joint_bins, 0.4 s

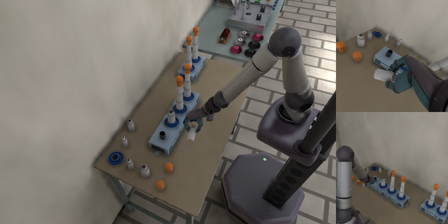R joints -49 29 -11 123 -12 -10 38, 409 302 904, -7 20 -98, 94 33 0, 27, tips 15 24 124, 24 66 126, 6 67 125, -10 43 56, -22 42 51. Torso joints 687. Base. Camera 15 886 1884, 44 -47 -77, -77 -64 -6

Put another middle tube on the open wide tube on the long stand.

155 120 154 110 91 158 99 34 128 128 128 128 128 128 128 128 128 128 128 128 128 128 128 128 128 128 128
